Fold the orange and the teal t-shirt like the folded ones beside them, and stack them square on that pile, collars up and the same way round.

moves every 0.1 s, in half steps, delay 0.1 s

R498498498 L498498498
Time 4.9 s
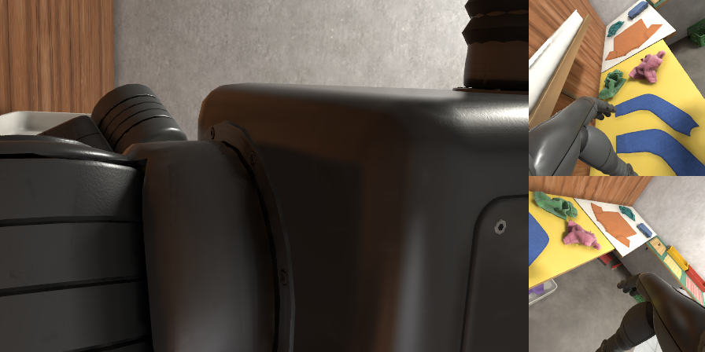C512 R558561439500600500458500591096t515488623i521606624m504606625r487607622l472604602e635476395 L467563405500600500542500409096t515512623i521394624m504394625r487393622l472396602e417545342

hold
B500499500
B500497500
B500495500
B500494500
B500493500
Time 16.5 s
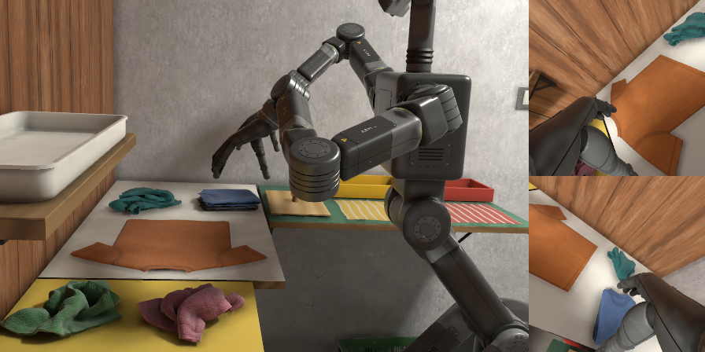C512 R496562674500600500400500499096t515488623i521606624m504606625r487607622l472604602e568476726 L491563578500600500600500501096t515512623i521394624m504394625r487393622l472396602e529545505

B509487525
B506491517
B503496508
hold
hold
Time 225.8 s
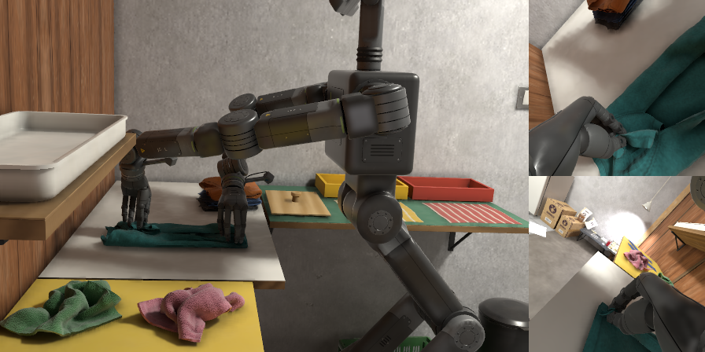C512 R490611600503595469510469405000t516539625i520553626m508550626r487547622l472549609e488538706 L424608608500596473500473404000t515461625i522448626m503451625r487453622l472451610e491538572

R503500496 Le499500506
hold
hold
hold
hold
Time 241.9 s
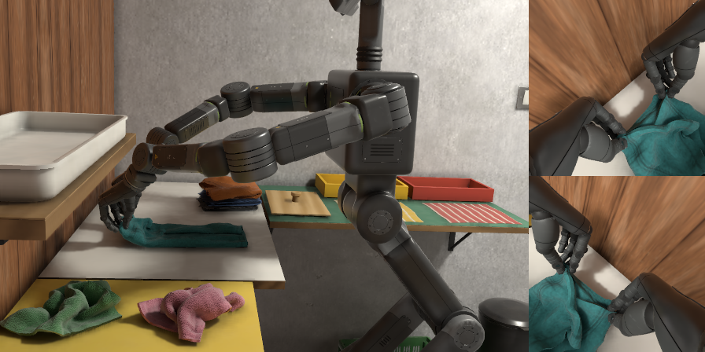C512 R412602621507598480408499461000t514539624i522551626m504551625r487547621l473549609e481527694 L415602590503598521598501481001t516464625i522448626m504448626r487453621l473451609e498542524

R516476500i498488495 L516476500500500502500
hold
Ri497488495
hold
hold
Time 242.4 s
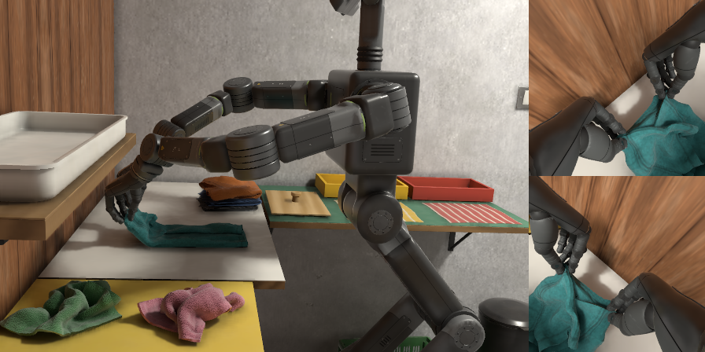C512 R415597621505598480407497462000t515540625i523551626m504551626r487547621l473549609e482524697 L418597590501598521598503481001t516464625i522448626m504448626r487453621l473451609e499540521

hold
hold
R516478502500500502500e502486510 L516480500502500502500
R528460504e508472526 L528462500e508480475
R538450506497500504500e513470532 L540450502501498504500
R544454505 L544454505
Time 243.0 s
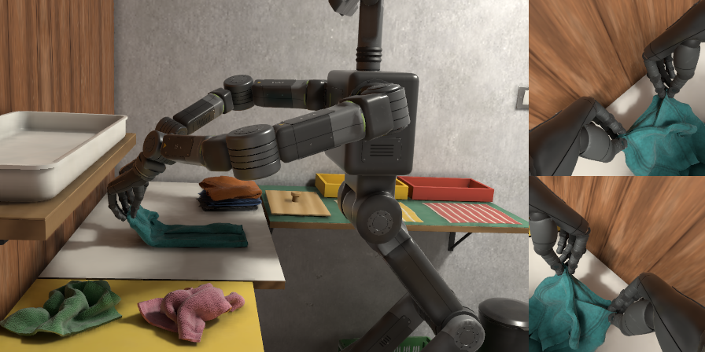C512 R417594622504598480408496462000t514540624i521551626m504551626r487547621l473549609e483521700 L420594591500598522598504481001t516464625i522448626m504448626r487453621l473451609e500539519

R546462505500500502500 L548462505500500502500
R548464505500500502500 L548464505500500502500
R552468506498502502500 L552466506501500504500
R558468505497502504500 L558468507
R564470506 L564470506502500502500
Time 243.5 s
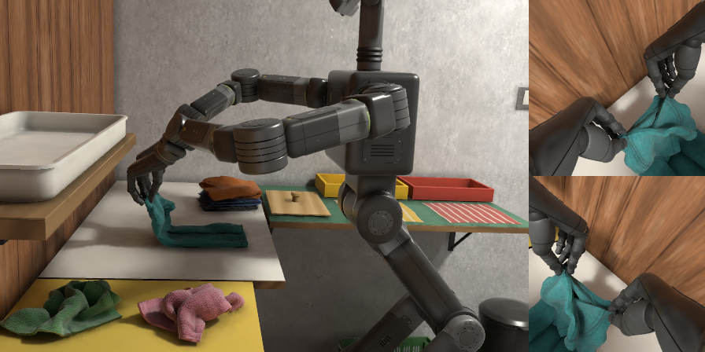C512 R428584623502598478407493463000t514540624i521551626m504551626r487547621l473549609e488516709 L432584592496598522598508482001t516464625i522448626m504448626r487453621l473451609e503536512

R568472506500500502500e522486530 L568474506500500502500
R570478509500500502500t503519493i499486495 L570480507500500502500
R570486509500500502500 L570486507500498502500e513496482
R570498509500500502500t503518493i498488495 L571496509502498502500e512502486
R570506507499500504500 L571504509501500504500
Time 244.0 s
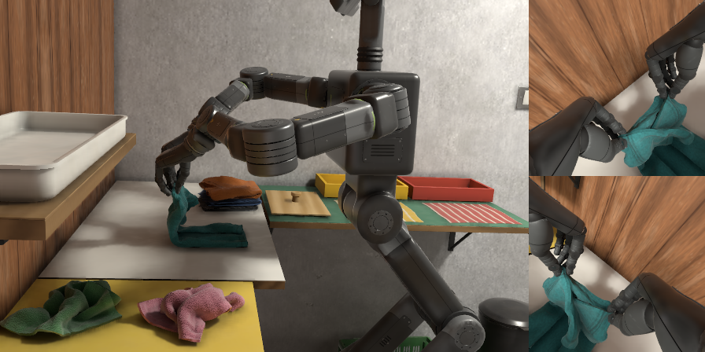C512 R445578626498597477407490464000t514539625i522550625m504551626r487547621l473549609e494515718 L449578594494597522598510483001t516464625i522448626m504448626r487453621l473451609e507535506

R572514507497500504500 L574516507
R572518507497500504500i500488495 L572520507501500504500
R568524506497500504500 L568524506501498504500
R562526505499502504500e514526514 L564524506501498504500
R556528506499502504500i497490496e514526514 L556528506501500504500
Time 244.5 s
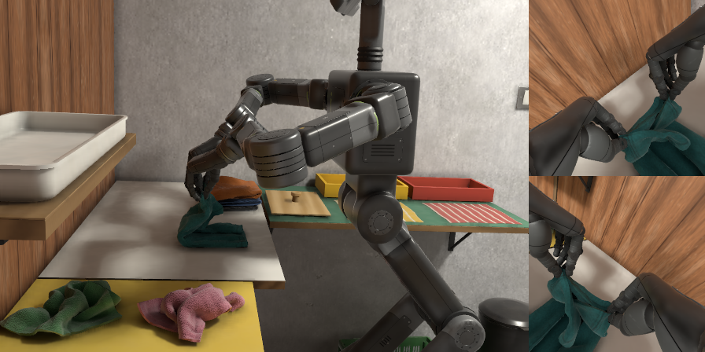C512 R462582628495597475408486464000t514539625i523549625m504551626r487547621l473549609e500521725 L466582597490597523598514484001t516464625i522448626m504448626r487453621l473451609e511541503

R550530506499500506500e515530510 L550532506501500506500
R546534505497500506500e515534508 L546534505501498506500
R542536504497502506500 L542534504501498506500
R536536505497502506500 L538536504501500506500e514530504
R530536503497502506500 L532536503501500506500
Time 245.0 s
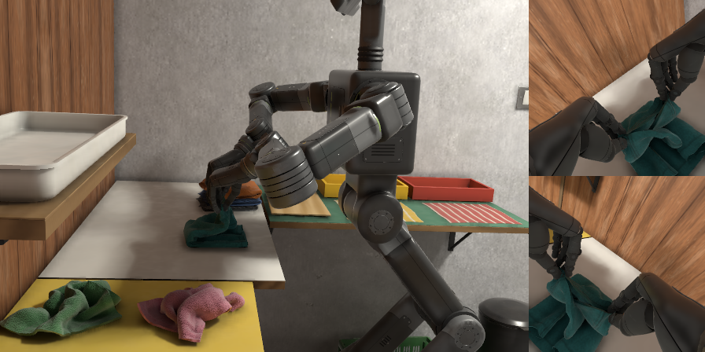C512 R474591630490596474408481466000t513539624i521550625m504551626r487547621l473549609e503529728 L479590599484596524597519485001t516464625i522448626m504448626r487453621l473451609e515550504

R524534502499500506500 L526534502501498506500
R522532501499500506500 L520532501501498504500
R520530503497502506500 L518530501501498506500
R518530503497502506500 L516530500501498506500
R512530502497502506500 L512530500501498506500
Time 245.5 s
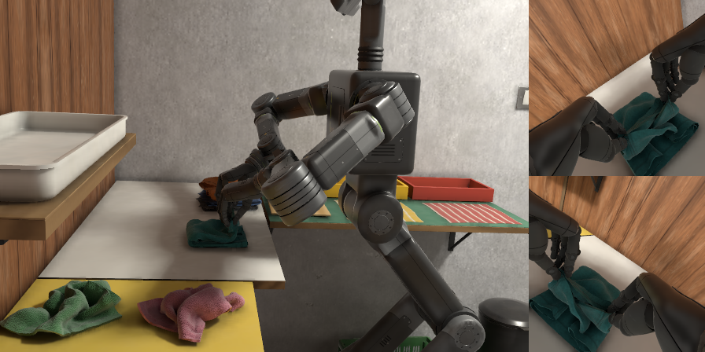C512 R480599631485595472409475467000t513539624i521549625m504551626r487547621l473549609e506538729 L485599600479595525596525486001t516464625i522448626m504448626r487453621l473451609e519557505

R508528501499502506500 L508528499501500506500
R504518501499500504500 L504518501501500504500
hold
hold
hold
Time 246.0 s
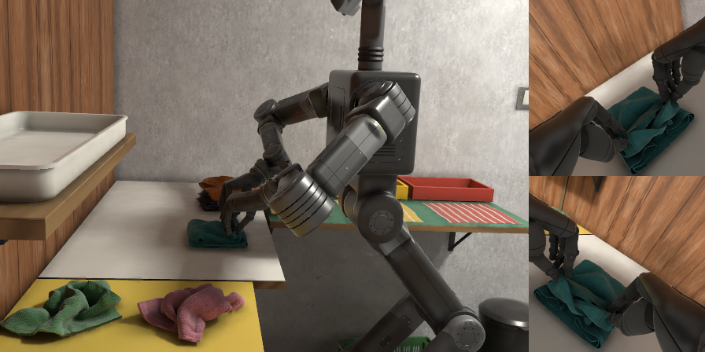C512 R482605631481594470410471468000t513539624i521549625m504551626r487547621l473549609e508543729 L486604600475593525595529487001t516464625i522448626m504448626r487453621l473451609e523562505

hold
hold
R498498500 L500500498
L498502498
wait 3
R500504500 L502504500e496498501
R502510498 L502508500
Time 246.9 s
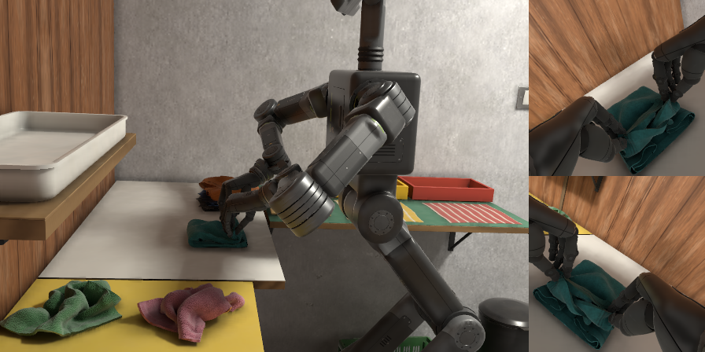C512 R482605631481594470410472468000t513539624i521549625m504551626r487547621l473549609e508543729 L486605600475593525595529487001t516464625i522448626m504448626r487453621l473451609e523562505

R504512499 L502510500
R502510498 L502510498
R500506498e495500495 L502508498
hold
R500500500
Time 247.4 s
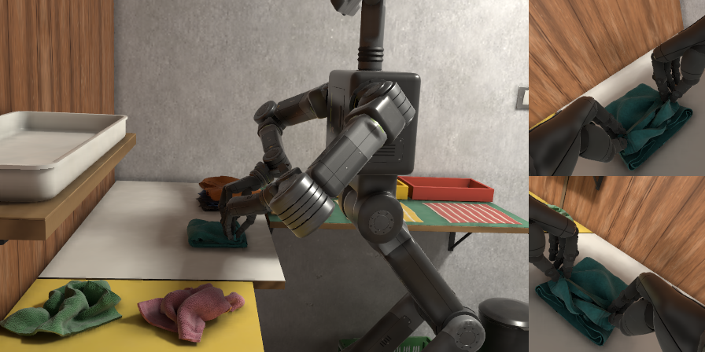C512 R482607631481594470410472468000t513539624i521549625m504551626r487547621l473549609e508544728 L487607600475593525595529487001t516464625i522448626m504448626r487453621l473451609e523562505

hold
hold
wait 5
R502498498500500498500 L502498500500500498500t504464482m501512494
R504498499501500496500t503510496i500496498m500500498r500506501l498505501 L504498501499500496500t502474488i498514493m500505496r499494501l498495501
R504498499503500494500t502494499i500511501m500511500r500513501l497517502 L506500501499502494500t500496497i499494500m499490500r499487501l498486501
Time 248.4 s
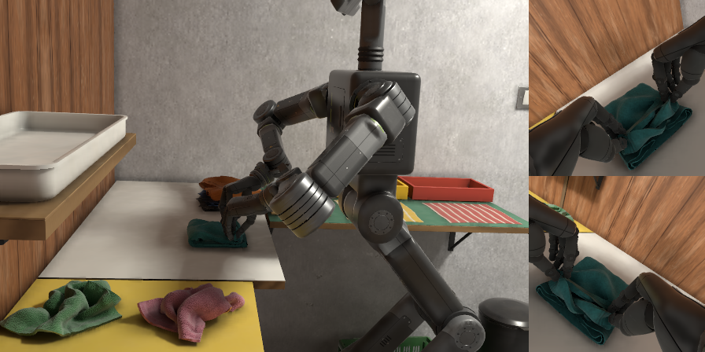C512 R483607631482594470409472468000t513539624i521550625m504551626r487547621l473549609e508544728 L487607600476594525595528487001t516464625i522448626m506448626r487453621l473451609e523562505

R504500499503498494500t502482500i500522501m500524501r499523502l498522501 L506500501499502494500t499514500i499482500m498483500r499478501l499474500
R506500499503498494500t502480500i499524499m500520500r500522501l501520499 L504500499499502494500t499519500i499480499m499480500r500478501l501479499
R506500499503498494500i499520498m500513499r501513499 L504498499499500494500t499521501i499481498m500485499r501486499l502487499
R504498499503498494500t500494500r501507498l502507499 L506498499499500494500t499510500i500491499m500493499r501492499l501495499
R504498499i500502500 L506498501499502496500t500502500i500498500r501497499
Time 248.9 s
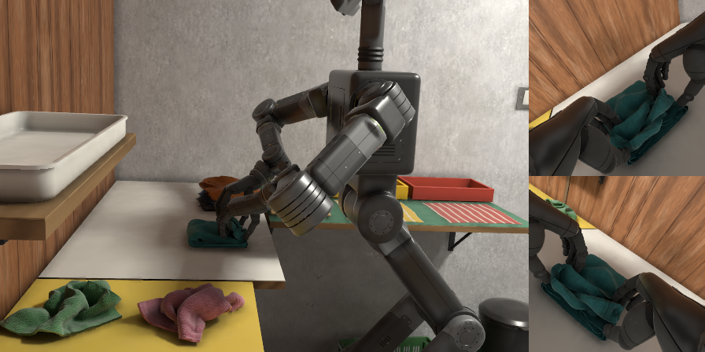C512 R484608631487595473408478467040t515520624i521575625m504574625r487572622l472574609e507543727 L488607600481595525596522486041t515481624i521425625m504426625r487427622l472425609e522561505

R504498499501500496500r500502500 L504498501
R502498500500500498500i501497501
L500498500500500498500i500501500
Ri500499500
hold
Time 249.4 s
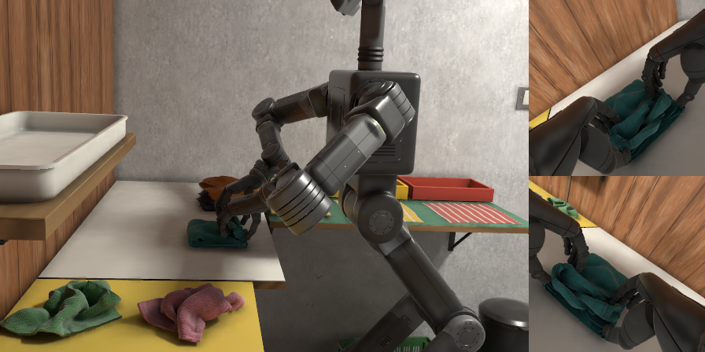C512 R485607631489596473408480466040t515519624i521574626m504575625r487575622l473577609e507542728 L489607600484596524597520485041t515481624i521425625m504425625r488425621l472424609e522561505

hold
R514498498503498492500 L514498500497502493500
R529498498506496485500 L528498502496504485500
R535498497507496483500 L534498505497504481500
R533498497507496483500 L532498505497504481500e485492508
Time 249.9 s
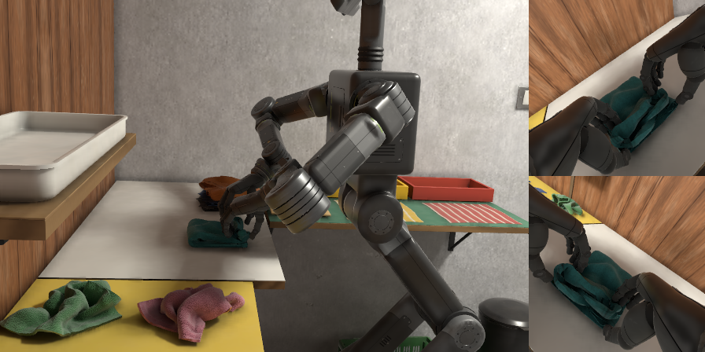C512 R488607631495597476408487464040t515519624i521574625m504575625r487575622l473577609e506541727 L493607601490597523598514483041t515481624i521425625m504425625r488425621l472424609e521560506

R529498498507496483500e483482491 L528498504496504483500
R524496500506496485500 L524498502496504483500
R522496499506498485500 L524498502496502485500
R525498498506498487500 L522496501496502485500
R520496499506496489500 L520496503496504487500
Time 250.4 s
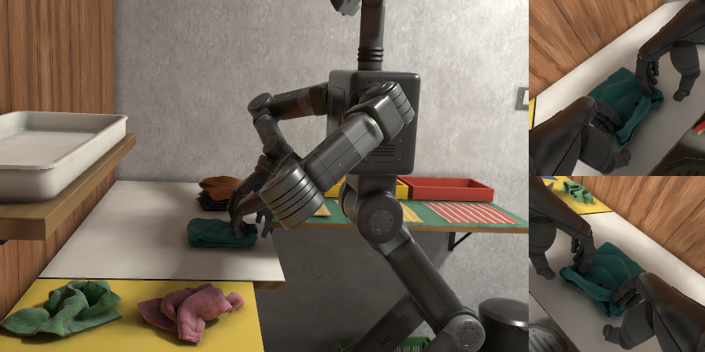C512 R496607631510598481408502461040t515519624i521574625m504575625r487575622l473577609e503538725 L500607602505598520598499480041t515481624i521426625m504425625r488425621l472424609e518559507

R516496498504496488500 L516496502498504488500
R512496500504498488500 L514496502498502490500
R510496500503498490500 L510494502497502491500
R506494499503498492500 L506494501499502492500
R504494499503498494500 L504494499499502494500
